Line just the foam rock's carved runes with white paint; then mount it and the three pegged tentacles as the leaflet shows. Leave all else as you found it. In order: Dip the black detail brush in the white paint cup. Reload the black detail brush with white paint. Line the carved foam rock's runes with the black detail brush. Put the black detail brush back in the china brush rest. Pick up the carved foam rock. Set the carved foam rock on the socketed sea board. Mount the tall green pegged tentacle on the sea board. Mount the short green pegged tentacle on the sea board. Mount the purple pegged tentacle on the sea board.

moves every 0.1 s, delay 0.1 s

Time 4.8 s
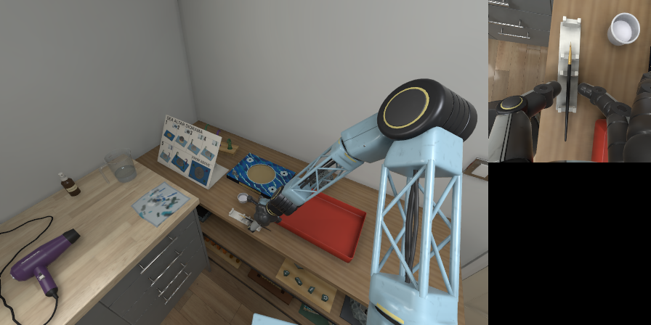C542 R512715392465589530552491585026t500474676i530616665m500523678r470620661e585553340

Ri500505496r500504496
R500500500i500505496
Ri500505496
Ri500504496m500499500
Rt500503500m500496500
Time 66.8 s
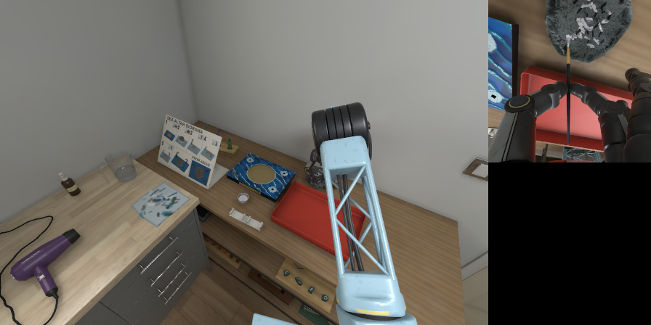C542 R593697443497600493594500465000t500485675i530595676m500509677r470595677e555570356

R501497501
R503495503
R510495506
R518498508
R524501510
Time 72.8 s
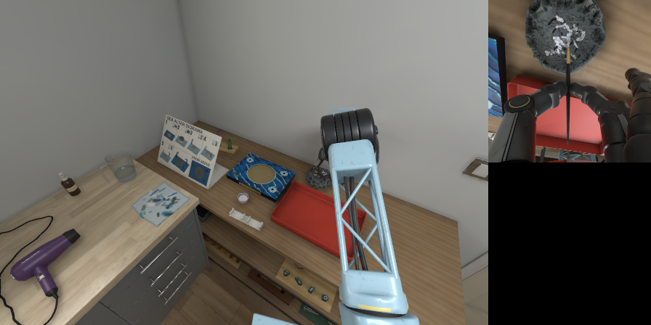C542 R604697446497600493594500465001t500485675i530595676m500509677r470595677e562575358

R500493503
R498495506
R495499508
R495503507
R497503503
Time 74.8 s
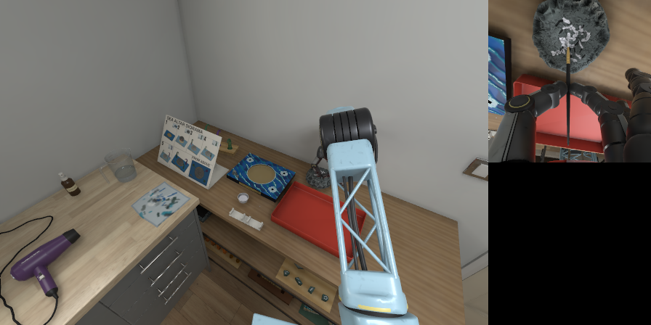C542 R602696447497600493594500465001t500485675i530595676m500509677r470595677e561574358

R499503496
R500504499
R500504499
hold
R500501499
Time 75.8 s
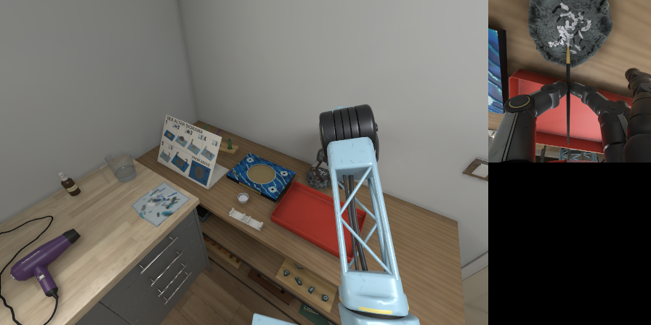C542 R601697443497600493594500465001t500485675i530595676m500509677r470595677e560571357

R500499499
R500496501
R502494503
R505496504
R507500504
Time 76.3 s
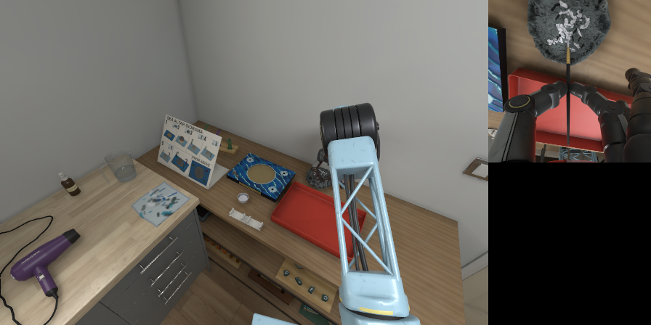C542 R602696443497600493594500465001t500485675i530595676m500509677r470595677e560570356

R505502503
hold
hold
hold
R500502499e496501501
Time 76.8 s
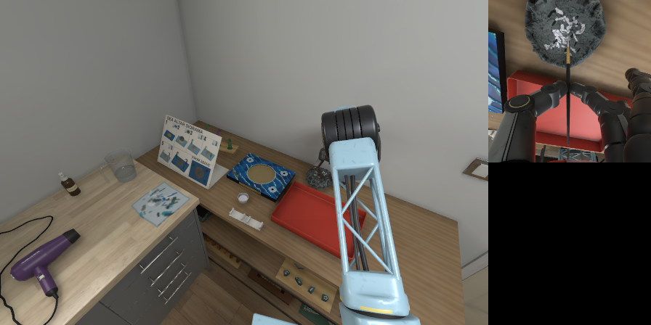C542 R603696444497600493594500465001t500485675i530595676m500509677r470595677e562572357

R500504498
R499503498
R500501498
R500500497
R499500495
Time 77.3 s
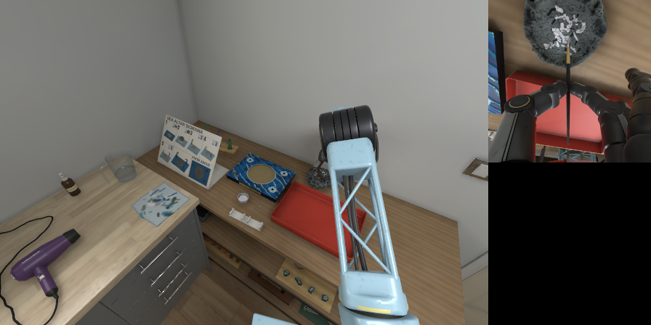C542 R603697443497600493594500465001t500485675i530595676m500509677r470595677e561572357

R499500494
R500500494
R500500495
R500500495
hold
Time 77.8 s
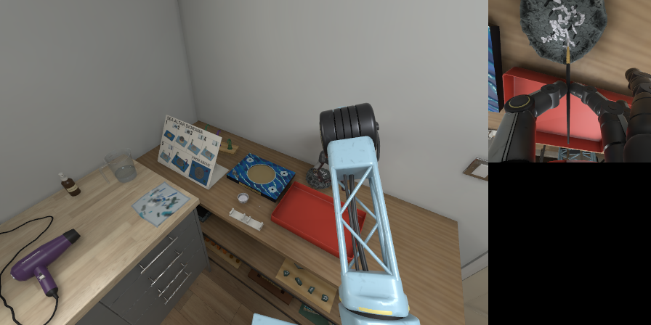C542 R603698441497600493594500465001t500485675i530595676m500509677r470595677e560570356

R500499498
R500497501
R500494502
R497495502
R494498502
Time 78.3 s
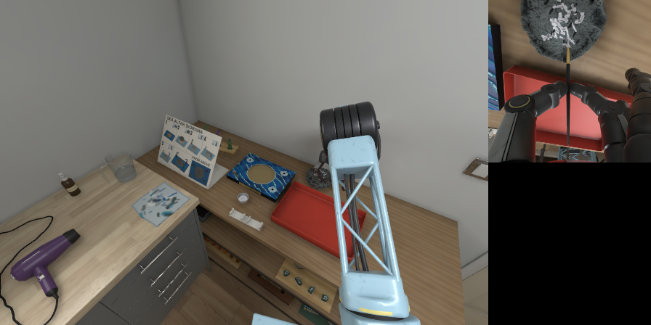C542 R603696440497600493594500465001t500485675i530595676m500509677r470595677e560569356

R495502501
R498503500
R500504499
R499503498
hold
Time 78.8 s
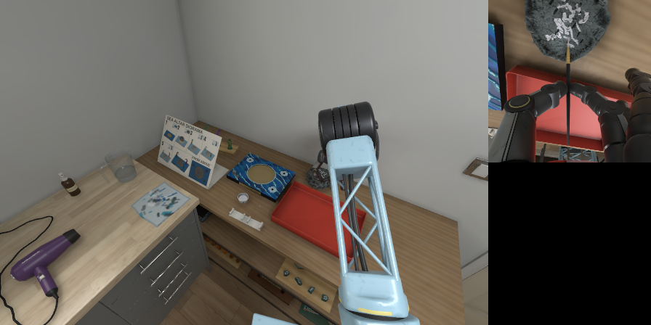C542 R601697441497600493594500465001t500485675i530595676m500509677r470595677e559569356

hold
R499500498
R498500496
R497500495
R498500495
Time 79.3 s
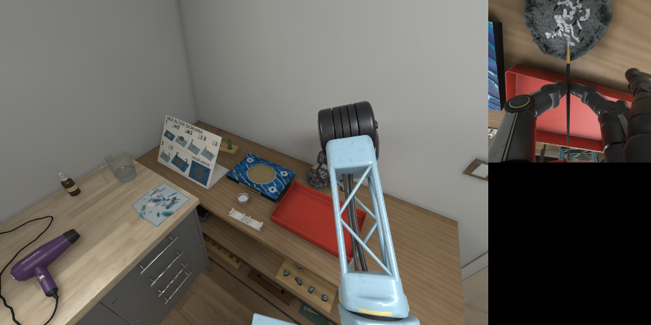C542 R601697440497600493594500465001t500485675i530595676m500509677r470595677e559569355

hold
R500499499
R500496501
R501493502
R501494502
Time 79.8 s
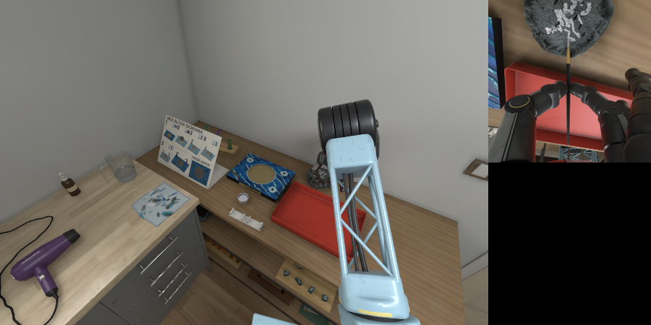C542 R600697439497600493594500465001t500485675i530595676m500509677r470595677e558568355

hold
hold
R498498501500504500500
R497497502500509500500
R495497503500516500500
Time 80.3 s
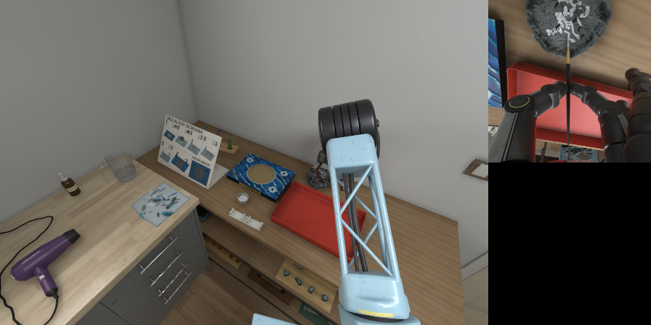C542 R600695439497600493593500463001t500485675i530595676m500509677r470595677e558567355

R494498504500521500500
R494499506500523500500
R494500507500523500500
R495501508500523500500
R495502509500524500500
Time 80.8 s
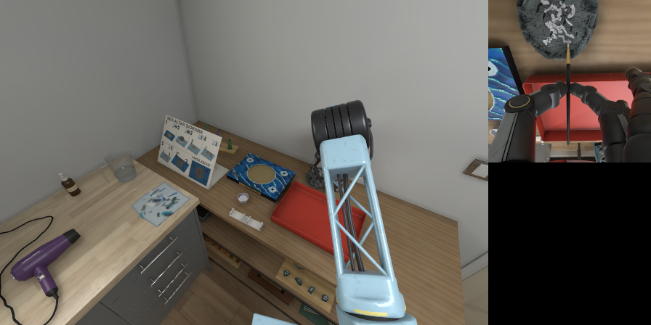C542 R598694442495600494577500436001t500485675i530595676m500509677r470595677e555569356

R497502510500524500500
R498502511501522500500
R499503509501517500500
R501503506500512500500
R501501503500507500500
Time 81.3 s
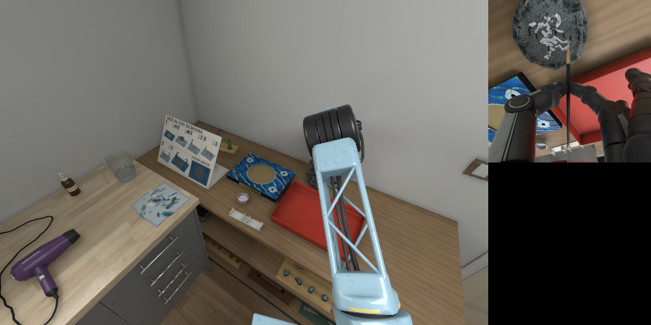C542 R596696447493600497543500410001t500485675i530595676m500509677r470595677e552573358

R501500501
hold
hold
hold
R499503499
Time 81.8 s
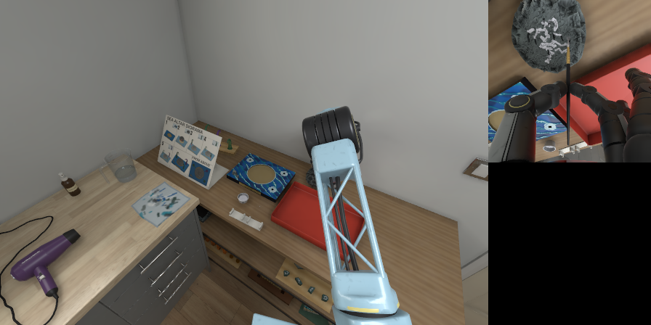C542 R596696448493600497537500407001t500485675i530595676m500509677r470595677e552574358

R498505498
hold
hold
R500500500
hold
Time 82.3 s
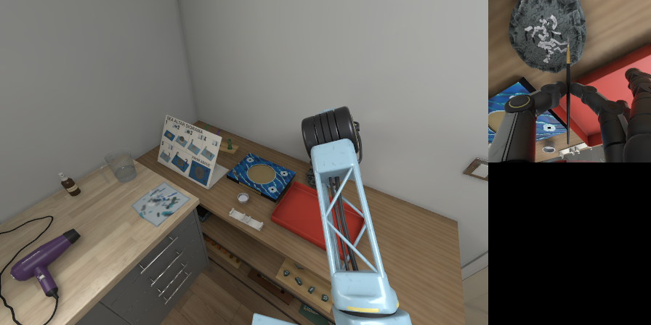C542 R595697447493600497537500407001t500485675i530595676m500509677r470595677e552574359

hold
R501500500
hold
R499500499
R497500498m500482492
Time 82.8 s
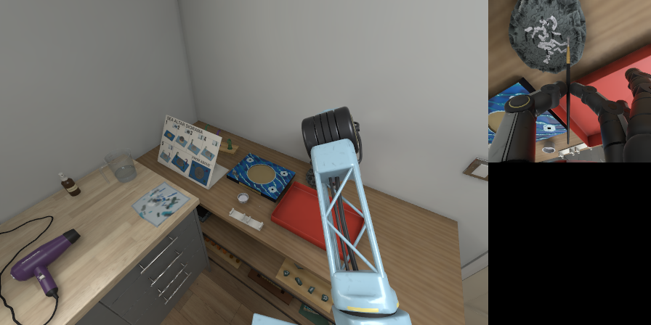C542 R596698447493600498537500407001t500485675i530595676m500509677r470595677e552575359

R496500498
R497500498
R497500498
R497499497
hold
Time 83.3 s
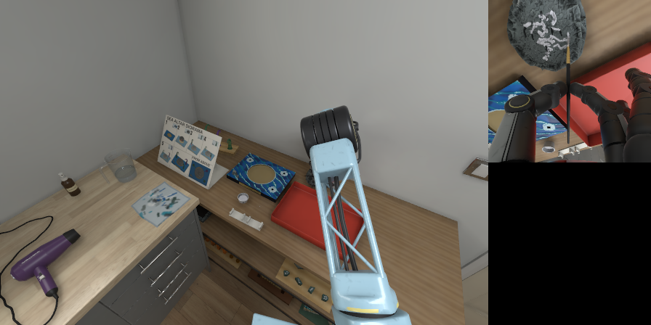C542 R594698446493600498537501407001t500485675i530595676m500509678r470595677e551574358

hold
R502497501
R503494503
R505495510
R507499516
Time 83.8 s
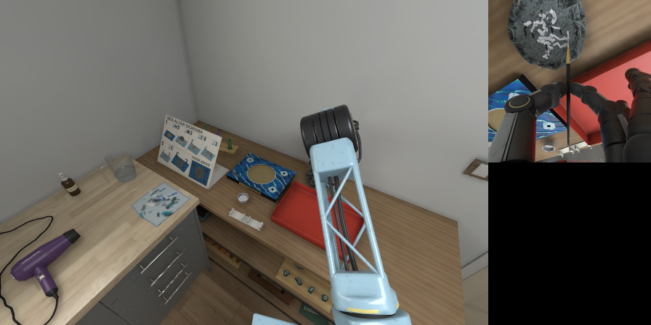C542 R594696447493600498537501407001t500485675i530595676m500509678r470595677e551573358

R505503513
R501503505
R498503500
R498503499
hold
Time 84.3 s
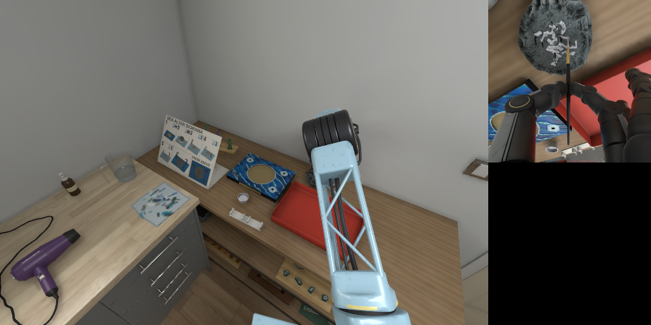C542 R596697451493600497537500407001t500485675i530595676m500509678r470595677e553577360

hold
R498499498
R497500497
R496500496
R496499496
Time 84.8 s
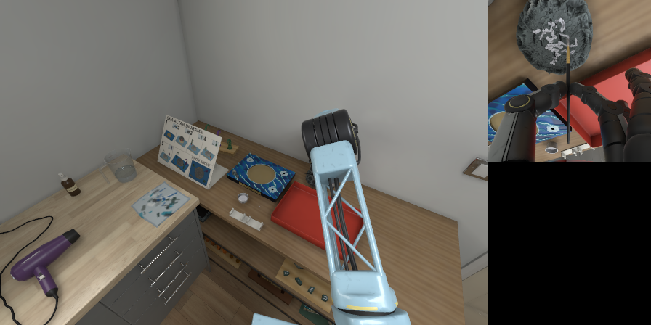C542 R595698450493600498537501407001t500485675i530595676m500509678r470595677e552577360

hold
hold
R502497500
R503494502
R503494505
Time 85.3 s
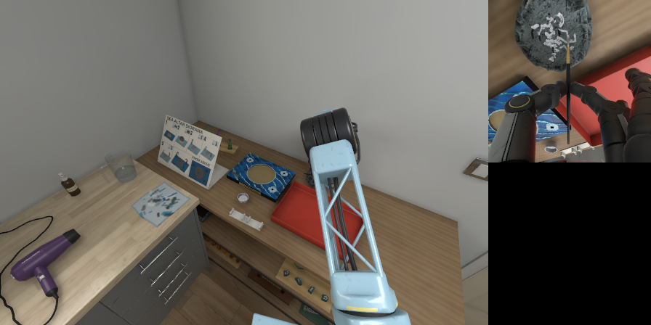C542 R594697449493600498537500407001t500485675i530595676m500509678r470595677e552576359

R502498509
R501502511
R501503510
R501502506
hold
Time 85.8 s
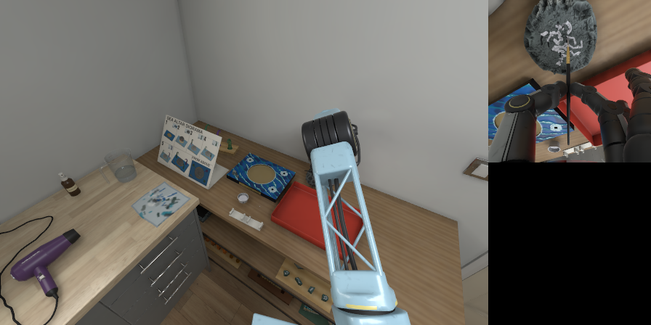C542 R595696453493600497537500407001t500485675i530595676m500509678r470595677e553579361

hold
hold
R499502499
R498504499
hold
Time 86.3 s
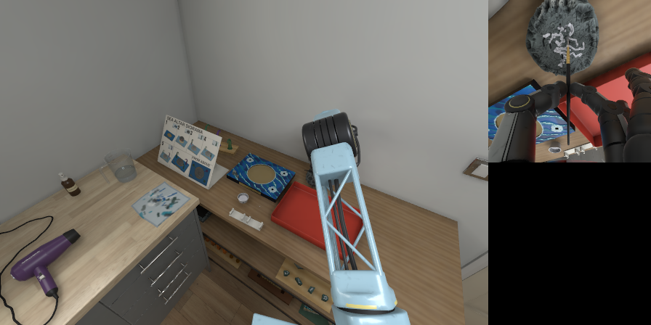C542 R595697454493600498537500407001t500485675i530595676m500509678r470595677e554580361

hold
R499500498
R497500498
R496500498
R496499498
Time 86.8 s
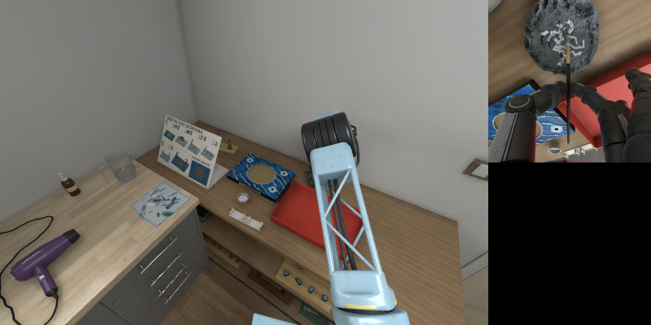C542 R594698453492600498537500407001t500485675i530595676m500509678r470595677e553579361

R496500498
R496499498
R497500498
R499499499
R501496500
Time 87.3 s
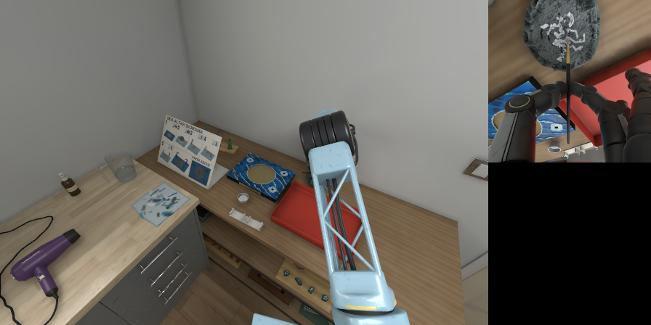C542 R592698453493600498537501407001t500485675i530595676m500509678r470595677e552578360

R503493502
R506495505
R509498508
R510500511
R509500511
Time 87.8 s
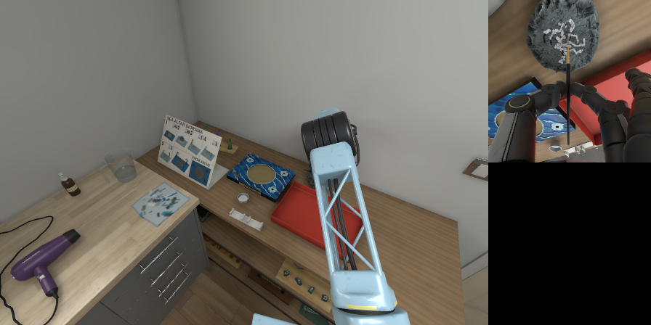C542 R594696454493600498537500407001t500485675i530595676m500509678r470595677e553579361

R509502510
R509503509
R506503506
hold
hold
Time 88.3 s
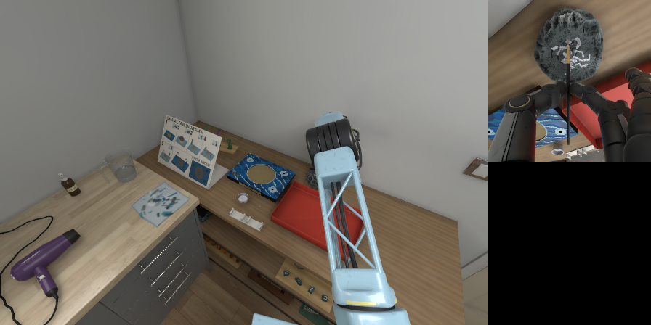C542 R598697459493600497537500407001t500485675i530595676m500509678r470595677e558585363

hold
R494493498
R484487495
R468484489499498500500e474480491
R455488482499495501500
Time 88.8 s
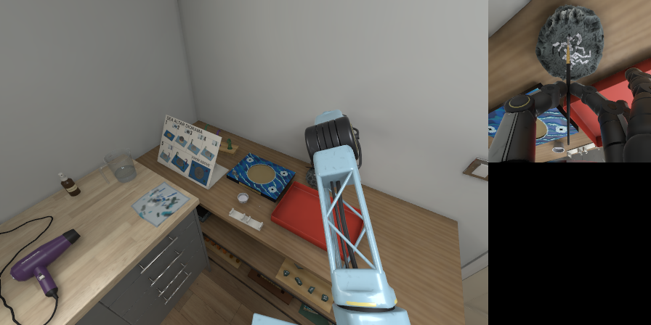C542 R595694458492600498537501407001t500485675i530595676m500509678r470595677e556582362

R448491479499493502500
R447492477498492502500
R447494477498491502500
R446496477498491502500
R447497477497491503500
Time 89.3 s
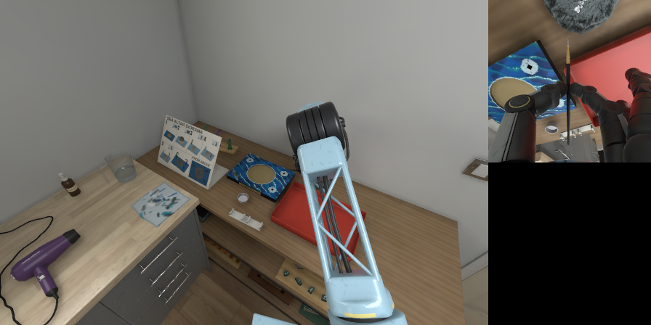C542 R570690448490599495548500412001t500485675i530595676m500509678r470595677e540569355

R447497478497491503500
R446499478497491503500
R446498478498491502500
R447499477498491502500
R446500478497491503500
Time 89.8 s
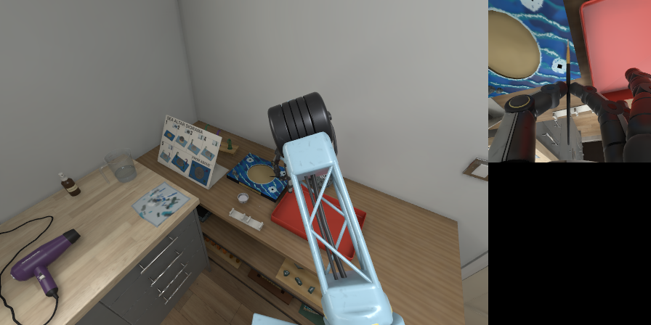C542 R542688437487599490561500421001t500485675i530595676m500509678r470595677e528561347

R446501478497491503500
R446502479497491503500
R446503479498491502500e476499489
R447505479498492502500
R447509480498493502500
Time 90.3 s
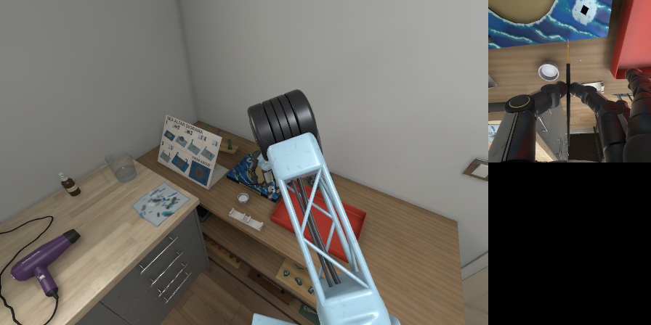C542 R517689427485598484572500431001t500485675i530595676m500509678r470595677e517557341

R450512482498495502500
R463516487
R476516491
R490510496
R497504498
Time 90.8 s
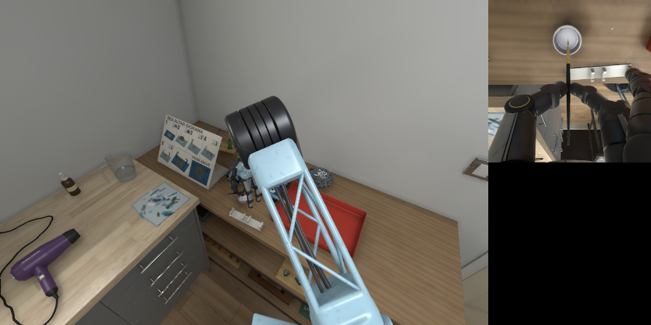C542 R492695418485597481578500437001t500485675i530595676m500509678r470595677e507559338

hold
R501500500
hold
hold
R501507500
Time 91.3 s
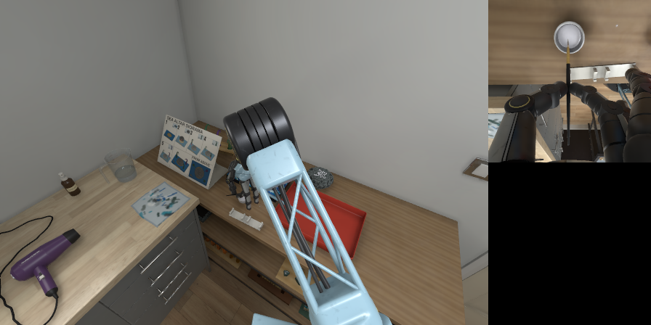C542 R491697418484597481578500437001t500485675i530595676m500509678r470595677e507560338

R501514500
R501517500
R501514500
R501511499
R500509499
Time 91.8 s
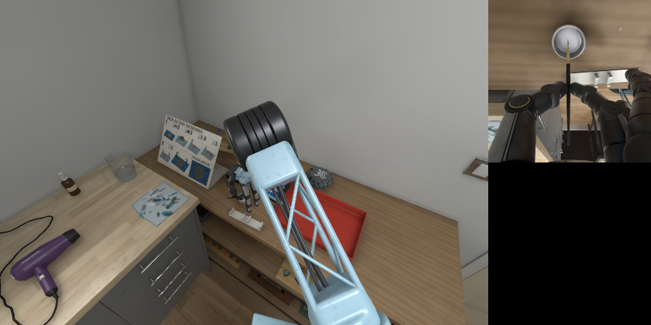C542 R492702418484597480578500437001t500485675i530595676m500509678r470595677e506563341

R500505500
R500500500
R500495500
R500492500
R500494500
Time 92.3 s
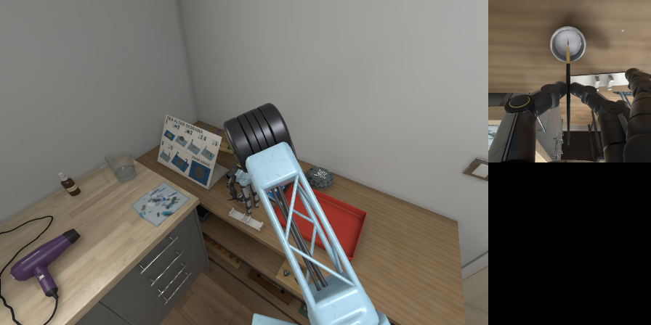C542 R492705418484597481578500437001t500485675i530595676m500509678r470595677e506564341

hold
hold
hold
hold
hold
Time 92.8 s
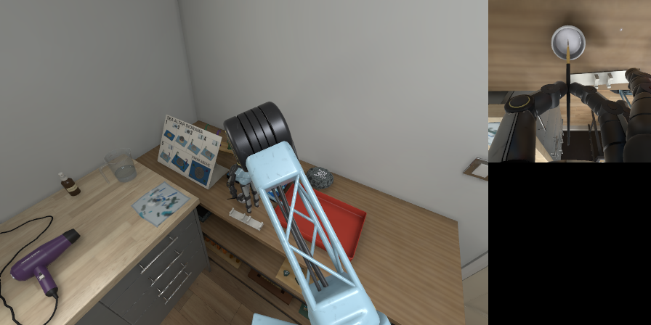C542 R492703418484597481578500437001t500485675i530595676m500509678r470595677e506563341

hold
R500505500
R500509500
R500508500
hold
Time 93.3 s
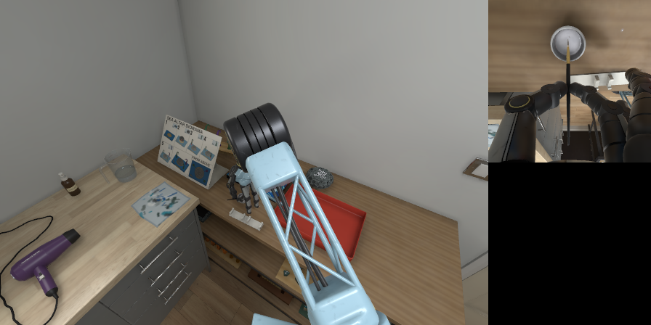C542 R492705418484597480578500437001t500485675i530595676m500509678r470595677e506564341

R501494499
R501490499
R500491500
hold
hold
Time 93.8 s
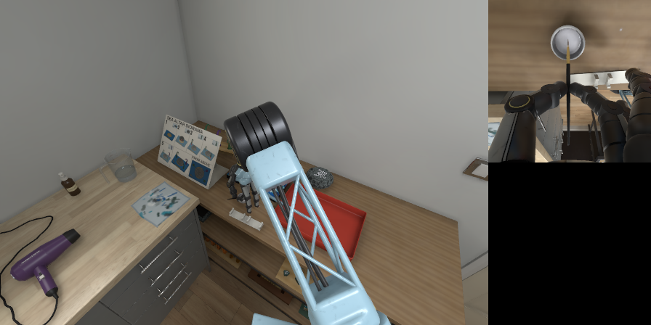C542 R492703417484597481578500437001t500485675i530595676m500509678r470595677e507563341

hold
hold
hold
hold
hold
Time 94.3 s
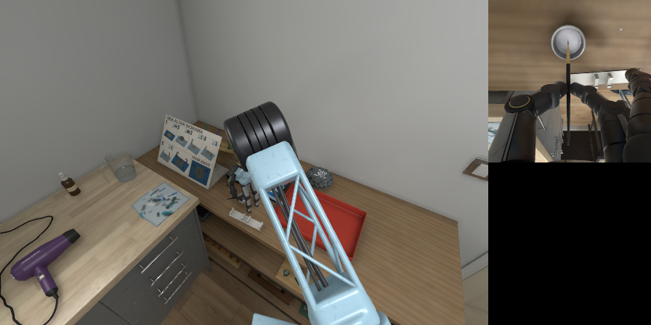C542 R492703418484597481578500437001t500485675i530595676m500509678r470595677e507563341

hold
R500507500
R500513500
R500511500
hold
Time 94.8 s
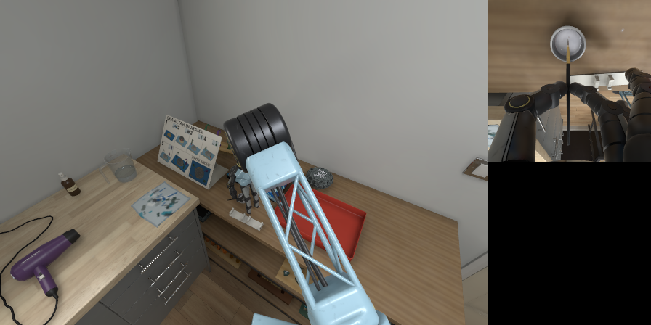C542 R492706418484597480578500437001t500485675i530595676m500509678r470595677e506565342

R501492499
R501487499
R500489500
R500495500
hold
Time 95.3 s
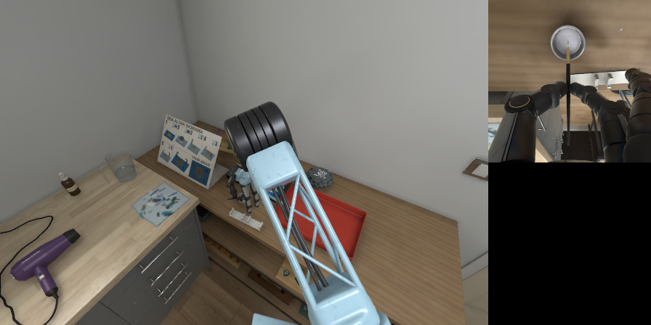C542 R492703418484597481578500437001t500485675i530595676m500509678r470595677e507563341

hold
hold
hold
hold
R500498500
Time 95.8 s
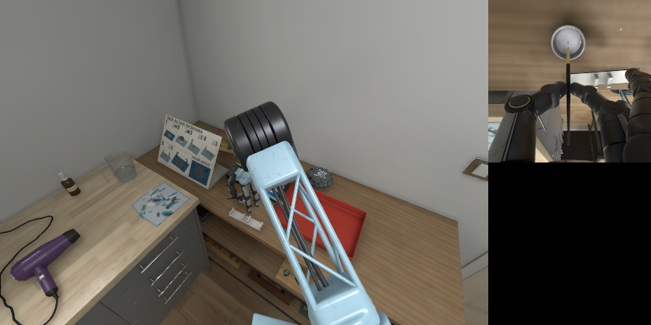C542 R492703418484597481578500437001t500485675i530595676m500509678r470595677e507563341

R501490499
R502481496
R510476486500501499500
R520477476501502499500
R533485473501505499500
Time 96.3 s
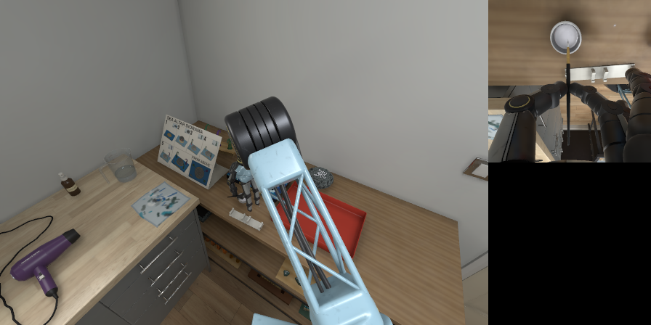C542 R492698416484597481578500437001t500485675i530595676m500509678r470595677e508558337

R544492477501507498500
R552497487501509498500e515484493
R553498496502509498500
R554499504502508498500m500481491
R555501509501508497500
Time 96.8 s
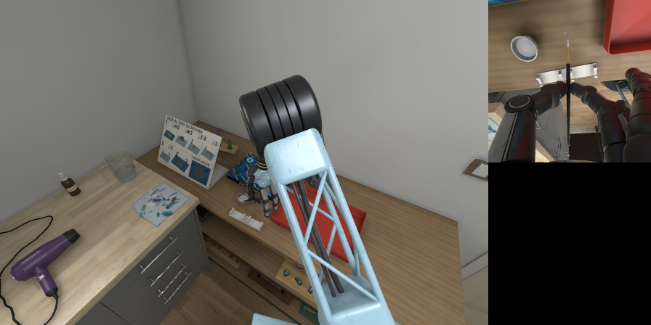C542 R515692406485598486569501428001t500485675i530595676m500509678r470595677e515546331

R553501514501508497500
R551501517501509497500
R551501520502509497500
R550503523502508497500
R548502527502508498500
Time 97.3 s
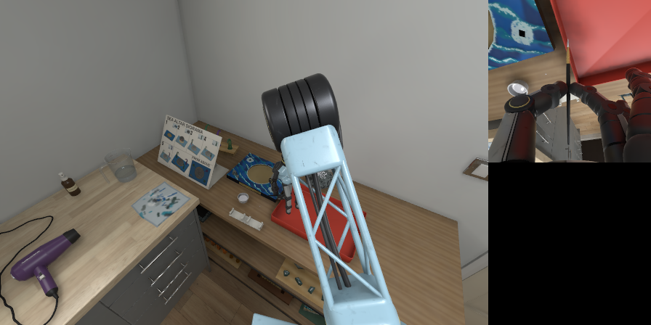C542 R540693412487599490558499419001t500485675i530595676m500509678r470595677e525548337

R546503529502508498500
R544503532502508497500
R542503533501508497500
R540503537502508497500
R538503540502507498500
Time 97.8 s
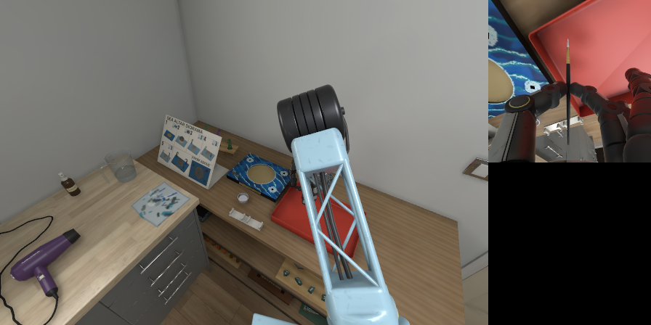C542 R566694429490599494545499411001t500485675i530595676m500509678r470595677e534558347

R534503542502505499500
R530503543501503499500
R524503537
R516502528
R507501515
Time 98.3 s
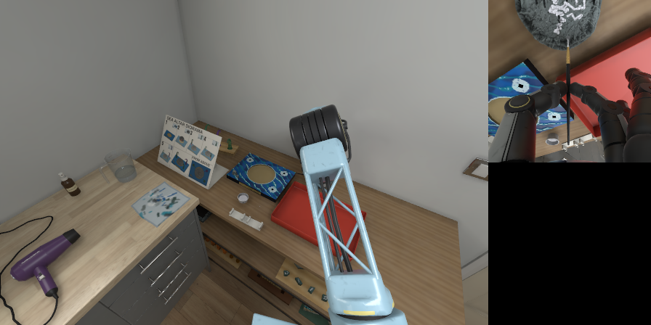C542 R583696449492600495538499407001t500485675i530595676m500509678r470595677e545574358

hold
hold
hold
R499502499
R498505499
